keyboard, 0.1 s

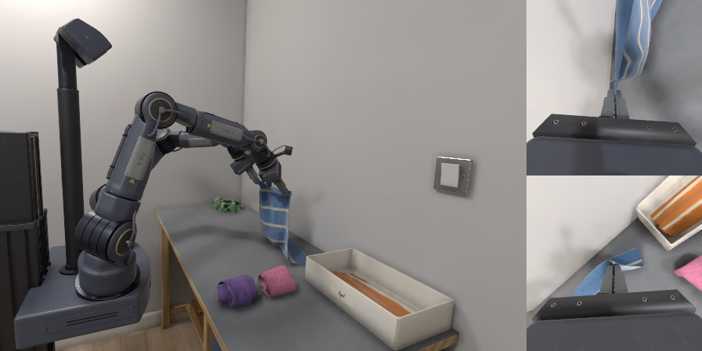R 86 208 1047, 52 79 31, -4 39 -92, 2. L -21 207 1275, 52 81 26, -73 58 -36, 2. Base. Camera 1231, 1 14 99, 100 -4 0

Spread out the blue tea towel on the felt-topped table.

R> a8 f9 s4 k1 q1 j1 x1 L> a8 f9 s4 k1 j1 x2
